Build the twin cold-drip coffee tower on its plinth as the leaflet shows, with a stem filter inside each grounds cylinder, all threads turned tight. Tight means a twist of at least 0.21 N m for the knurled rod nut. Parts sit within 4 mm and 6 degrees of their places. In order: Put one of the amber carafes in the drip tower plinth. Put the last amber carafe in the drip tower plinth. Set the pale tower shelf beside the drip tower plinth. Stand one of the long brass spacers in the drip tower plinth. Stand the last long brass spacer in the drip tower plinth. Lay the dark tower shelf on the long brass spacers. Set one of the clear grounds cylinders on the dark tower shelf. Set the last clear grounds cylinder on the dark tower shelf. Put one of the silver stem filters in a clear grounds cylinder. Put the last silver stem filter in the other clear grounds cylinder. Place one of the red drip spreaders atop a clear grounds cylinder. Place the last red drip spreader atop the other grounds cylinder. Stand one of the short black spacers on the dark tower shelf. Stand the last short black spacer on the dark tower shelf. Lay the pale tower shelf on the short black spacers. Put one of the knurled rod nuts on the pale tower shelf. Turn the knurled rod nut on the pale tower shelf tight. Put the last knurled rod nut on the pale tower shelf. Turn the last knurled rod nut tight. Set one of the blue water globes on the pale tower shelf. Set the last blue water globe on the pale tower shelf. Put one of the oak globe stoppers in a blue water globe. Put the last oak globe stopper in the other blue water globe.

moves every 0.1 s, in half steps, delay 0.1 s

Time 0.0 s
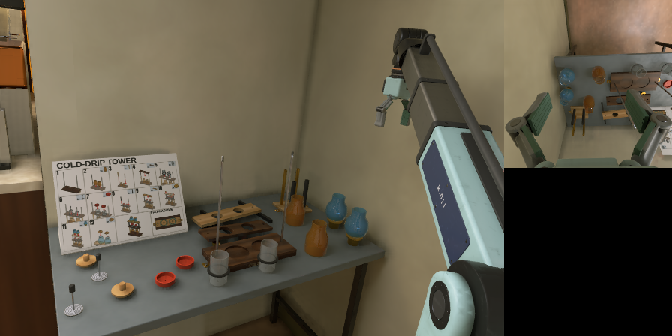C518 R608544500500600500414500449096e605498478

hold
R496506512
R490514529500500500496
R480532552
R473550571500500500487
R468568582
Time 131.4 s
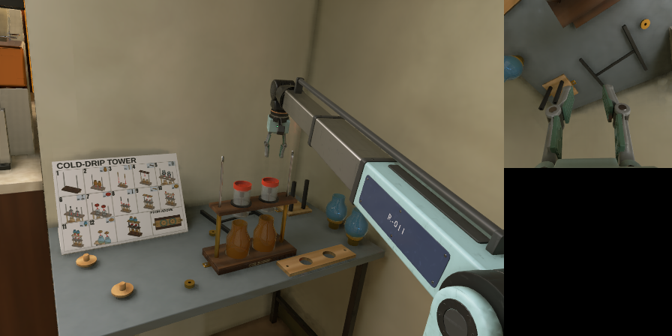C518 R534589563499599515400500493040e542537533

R576550614516498500500
R573558612516498500500
R571566609516498500500
R565574607514498502500
R562578602514498502500
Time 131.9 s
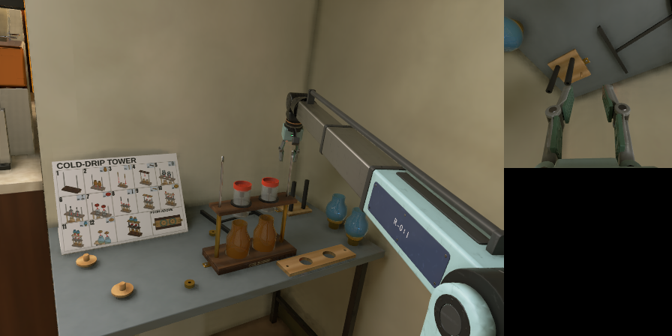C518 R547599585498597524400500491040e553546546

R553582595512498502500
R545582581512498500500
R531576561
R518564541508498501500
R511542522
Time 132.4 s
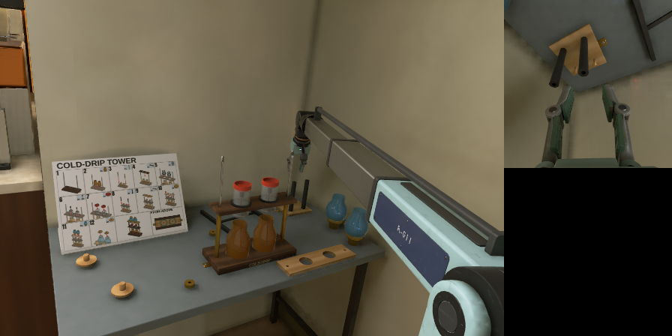C518 R559617604497595532401500490040e563565562

R505520509
hold
hold
hold
hold
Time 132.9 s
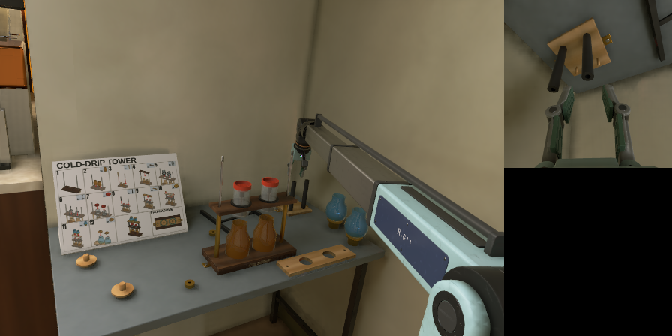C518 R559621606496594534401500489040e564568562

R500520500
R500540500
R500556500
R500558500
R500552500
R500544500
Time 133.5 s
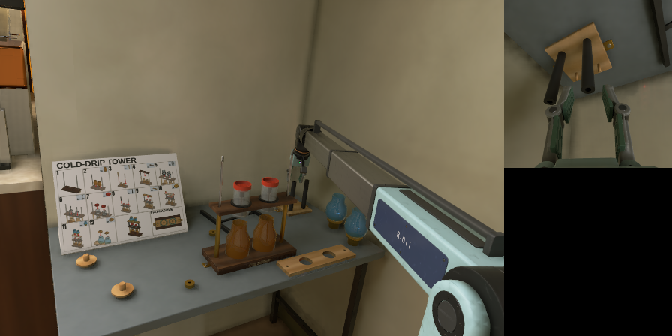C518 R559628606496594534401500489040e564574562

R500530500
hold
hold
R500500500500500500460
hold
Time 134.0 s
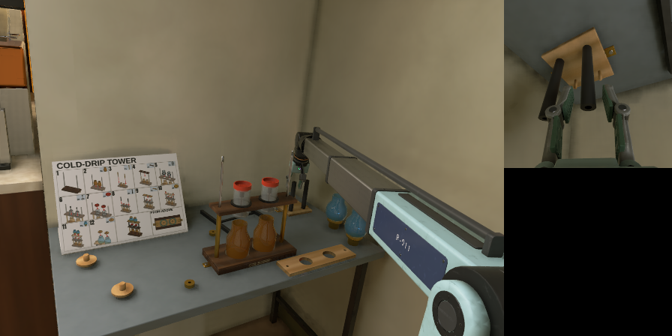C518 R559634606496594534401500489040e564580562

hold
hold
hold
hold
R500478500
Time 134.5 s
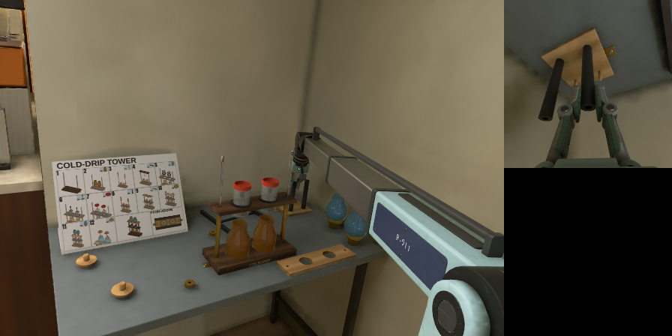C518 R559634606496594534401500489017e564580562

R500456500
R500428498
R497410490
R492400471
R487392448
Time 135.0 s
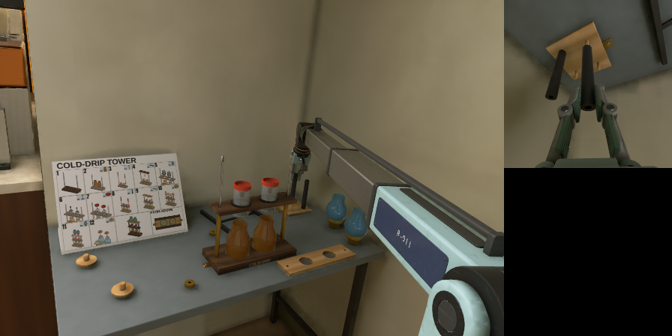C518 R559620605496594534401500489017e564567560

R484390429500498500500
R483390423
R481392420500496500500
R481390420500496500500
R481392420498496500500
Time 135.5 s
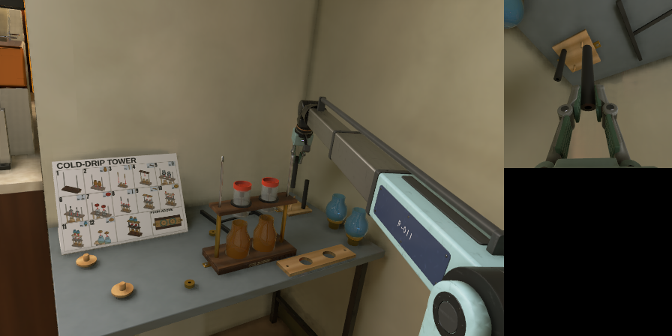C518 R556597589495594535401500487017e561546545

R481392420498496500500
R483390421500496500500
R483390421500494500500
R486390419
R483392421500496500500
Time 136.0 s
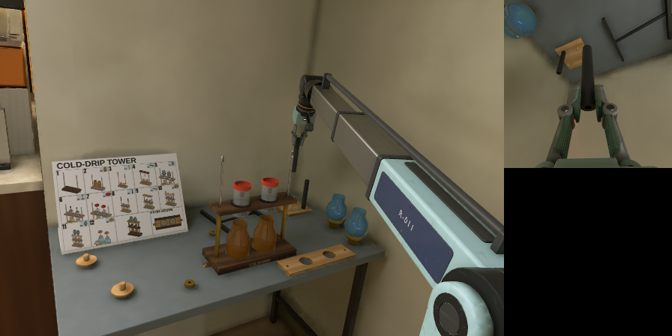C518 R552577574494594534401500484017e559530532

R483392421500496500500
R484392419500496500500
R484394417500494500500
R484398413
R483404407498496500500
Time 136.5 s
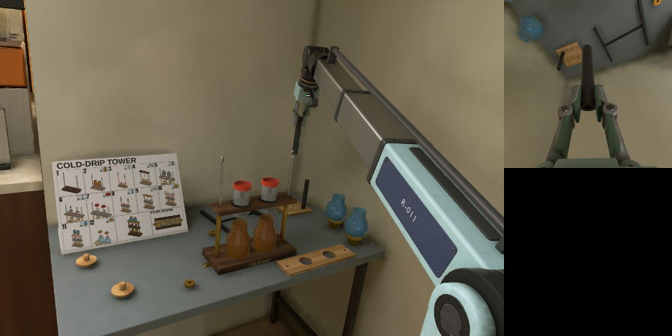C518 R549552555493594534402500481017e557506513

R480416400498496500500
R478442400
R478474404500496500500
R483506421
R488524444
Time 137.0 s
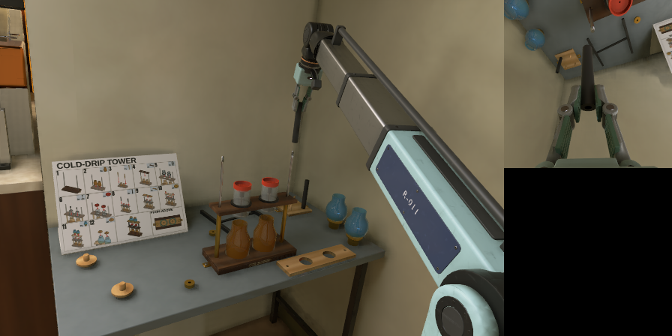C518 R545541537493594534402500479017e554497497

R493524467
hold
hold
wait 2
R500502502
R500506502
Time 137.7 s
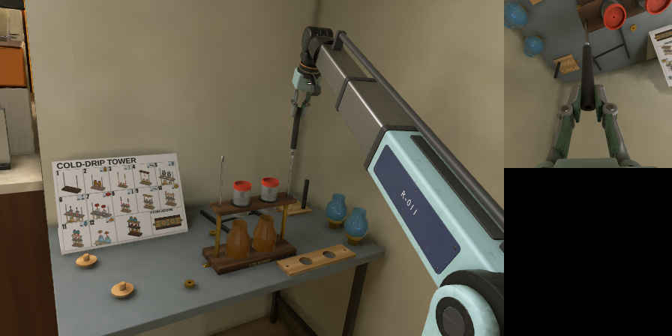C518 R544544531492594533402500478017e553500490

R500510502
R500514500
R500514500
R500514500
R500512500
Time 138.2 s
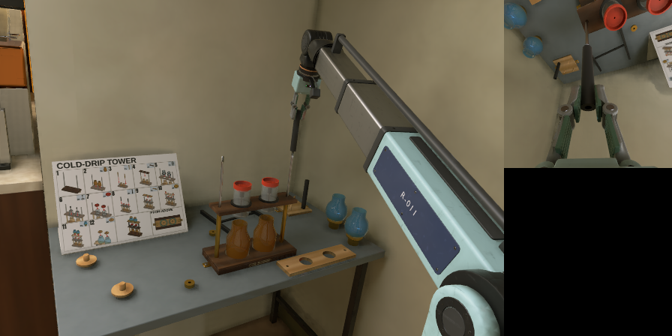C518 R544547532492594533402500478017e553502490

hold
hold
hold
hold
R500514500
R500530500
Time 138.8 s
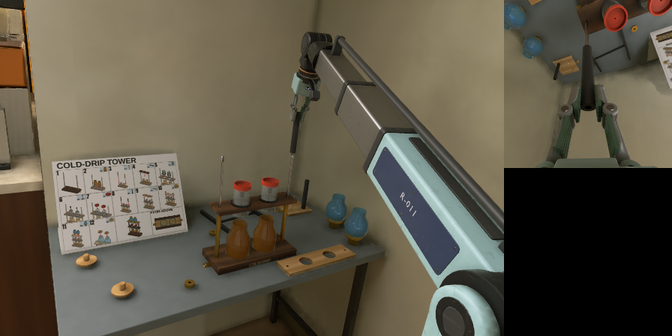C518 R544548532492594533402500478017e553504490

R500552500
R500570500
R500590500
R500606500
R500614500
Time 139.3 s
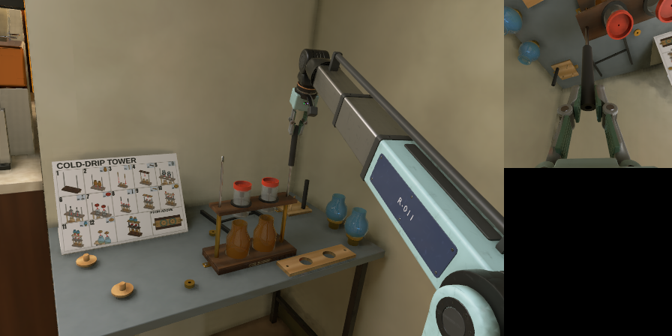C518 R544564532492594533402500478017e553518489

R500614498
R500602498
R500584500
R500562500
R500546498
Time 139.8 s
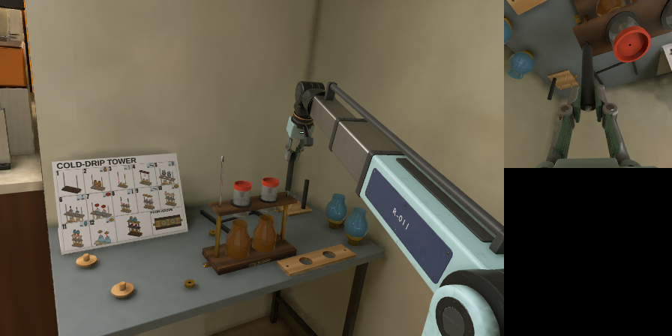C518 R544583532492594533402500478017e553533489

R500526500
hold
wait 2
R500500500500500500513
hold
hold
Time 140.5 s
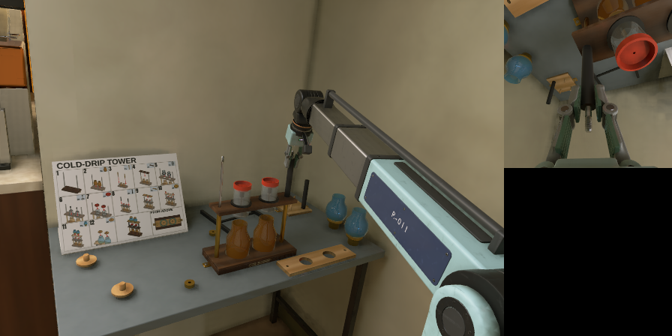C518 R544587532492594533402500478017e553538489

hold
hold
hold
R500478500
R500454502
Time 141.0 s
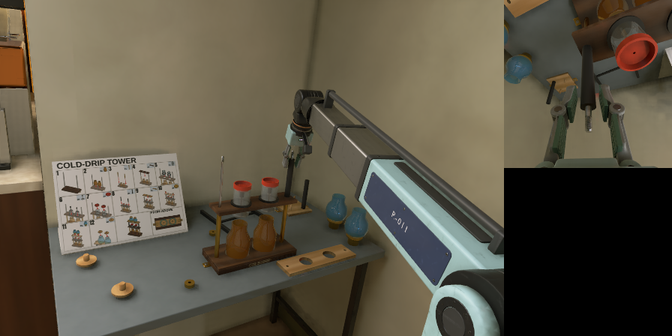C518 R544587532492594533402500478031e553538489

R499432518
R502428541502500500503
R515446577504500501500
R529476605504502501507
R543508622506502501500
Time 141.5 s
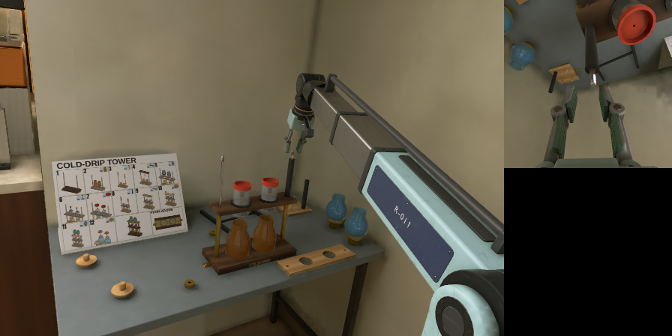C518 R545575539492594535402500478035e554528494

R550534625506502501503
R553552621508502501500
R554562617508502501500
R552568615508502501500
R550572612508502501500
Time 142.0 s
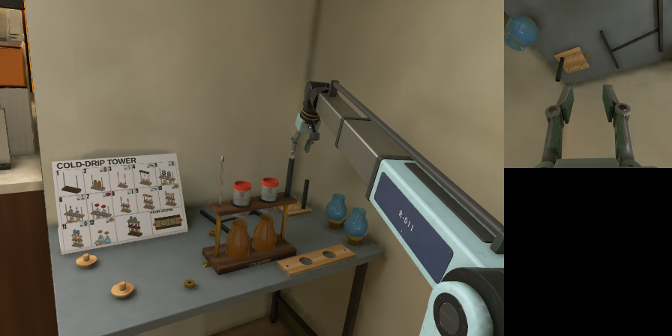C518 R555583565492592539402500480041e562534516

R550574612508502501500
R548576612508502501500
R546578612508502501500
R545580610
R543582609506502501500
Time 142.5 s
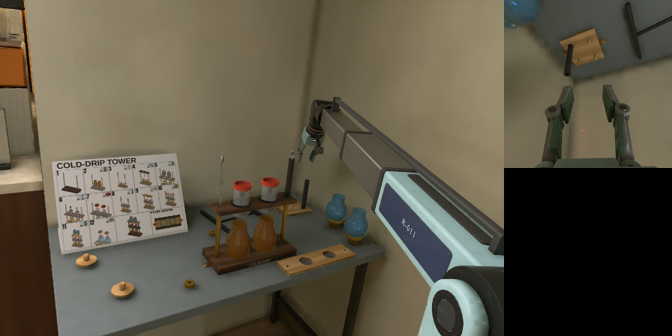C518 R566601591492590544402500481041e572552541

R541580609506502501500
R538578601
R531574591
R524566572
R518552555
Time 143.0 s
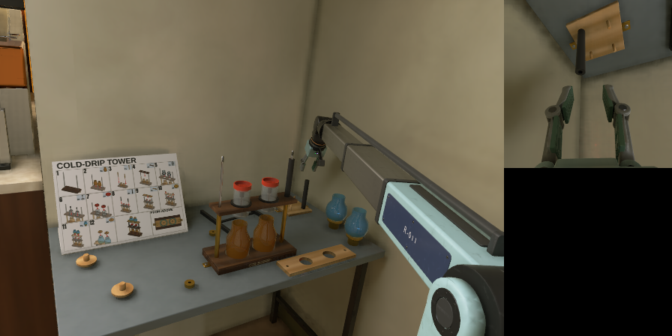C518 R573616610492589546402500482041e578564557

R511534532
hold
hold
hold
hold
R500520500
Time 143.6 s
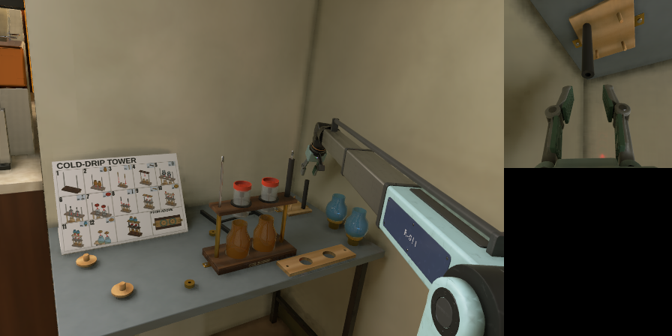C518 R575621615492588546402500482041e580571564

R498538500
R498554500
R498558500
R500554500
R500544500
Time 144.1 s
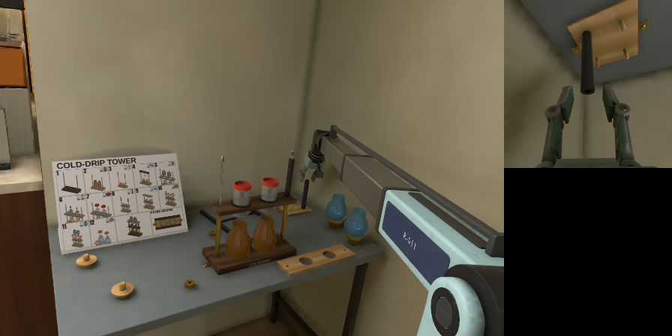C518 R574630615492588546402500482041e580577564

R500526500
hold
hold
R500502500500500500460
hold
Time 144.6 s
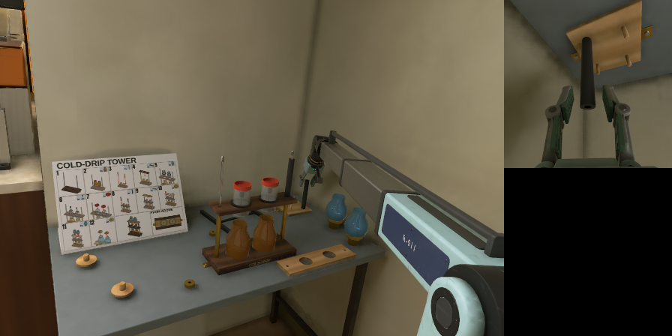C518 R574634615492588546402500482041e580582564

hold
hold
hold
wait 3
R500478500
R500454498
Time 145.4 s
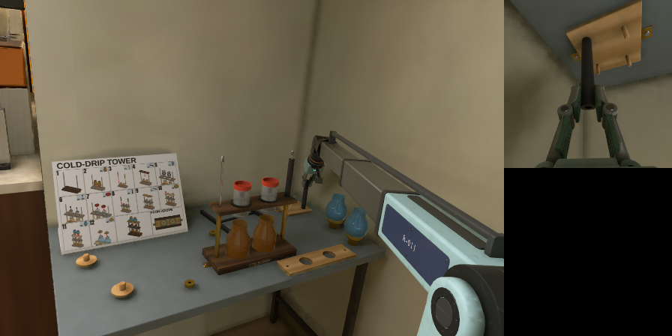C518 R574634615492588546402500482017e580582564

R497428493
R488414484
R466414459500496500500
R443422431500494500500
R428428411500492500500
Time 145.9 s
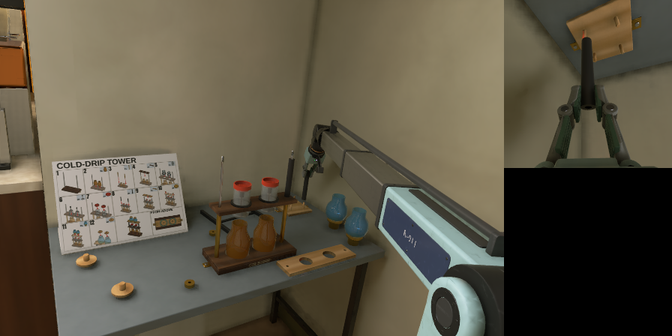C518 R572621613491588546402500481017e578570562

R423432402500492500500
R423432402500492500500
R427430402500490500500
R427428404500490500500
R429422405500490502500
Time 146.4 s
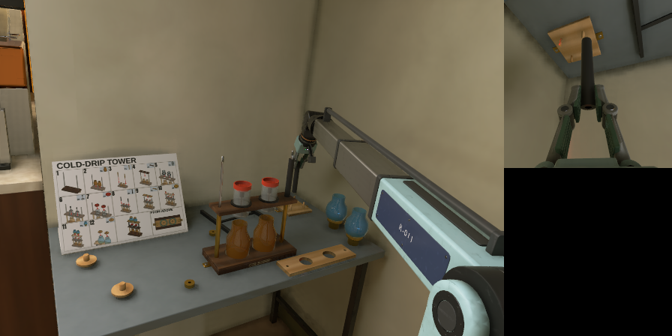C518 R556605591489588546403501475017e564555538

R431418407500490502500
R433416407500488500500
R436412410498488500500
R438408412498488500500
R442406413500490500500
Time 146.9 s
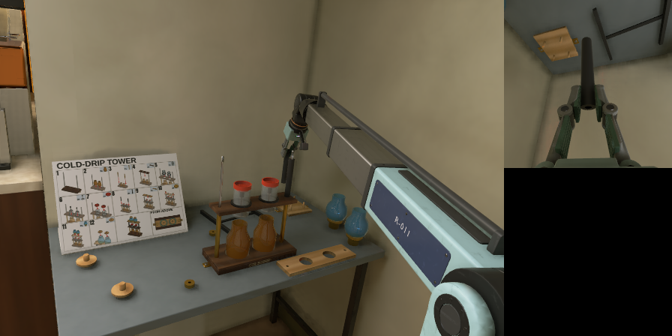C518 R543589574485588545405500468017e555542524

R444402415500490500500
R444402415500488500500
R446400415500488500500
R444402415500488502500
R444404413500490502500
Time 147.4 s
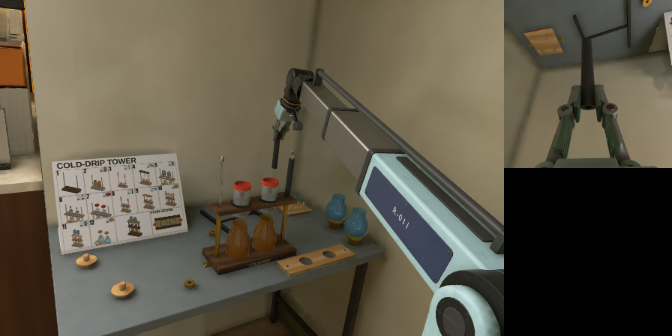C518 R530567554482588543408500460017e545521504

R442408411500490500500
R439414408500490500500
R433424403500490500500
R428436398498490500500
R422448396500490500500
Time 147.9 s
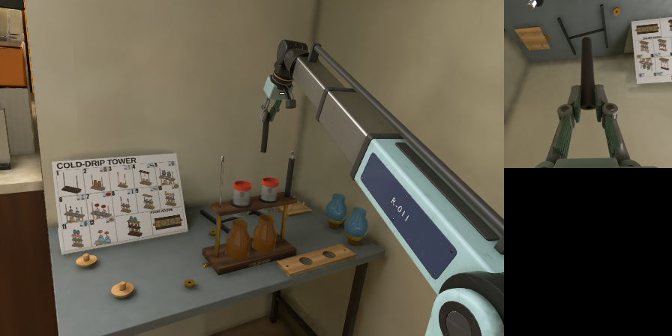C518 R517548535478588542411500454017e535506487

R419460393500492500500
R415474391500494502500
R415486391500494502500
R420496397
R427506408
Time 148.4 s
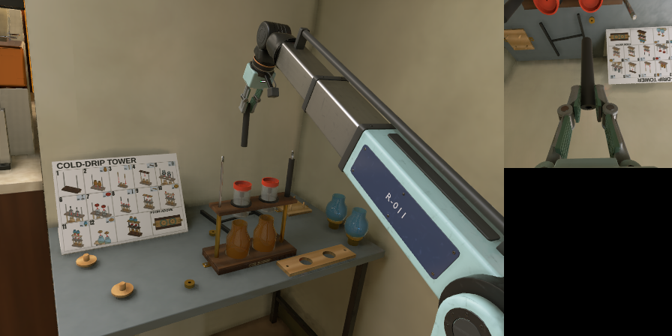C518 R500542512476588541414500449017e522502466

R438512426498500500500
R452516444
R471514465
hold
hold
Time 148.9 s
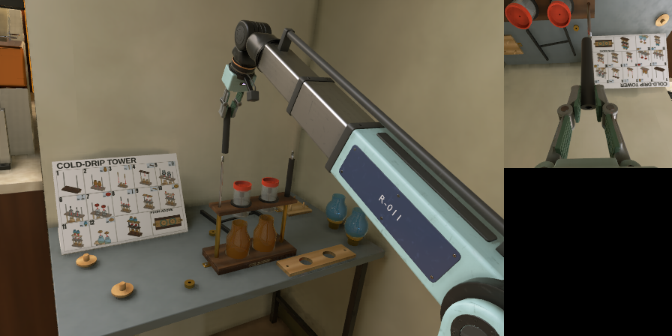C518 R489544499476588540414500449017e514504456

hold
hold
R500502500
R500506500
R498510500
R498512500
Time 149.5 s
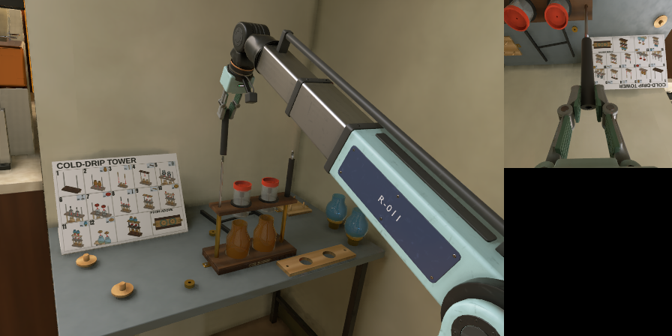C518 R489545499476588540414500449017e514505456

R500512500
R500512500
R500510500
R500508500
hold
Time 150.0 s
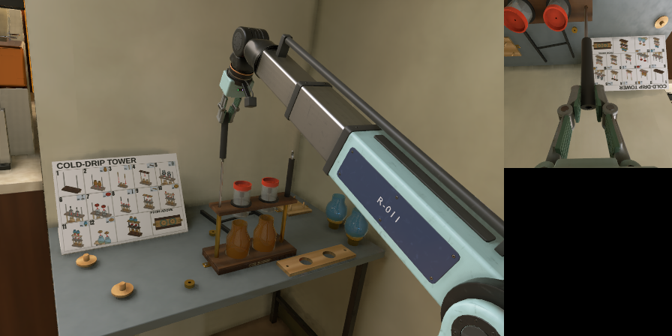C518 R489548499476588540414500449017e514507456

hold
hold
R500512500
R500528500
R500552500
R500570500
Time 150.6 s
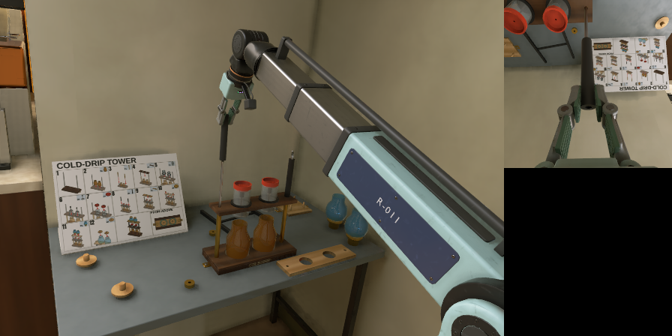C518 R489550499476588540414500449017e514509456

R500598500
R500608500
R500614498
R500614500
R500600500
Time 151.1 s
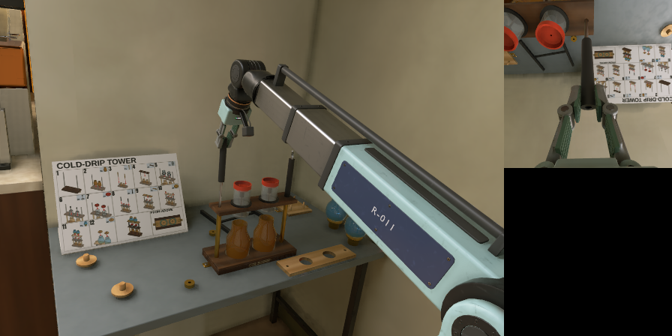C518 R489571499476588540414500449017e515529455

R500584498
R500562498
R500546498
hold
R500512498
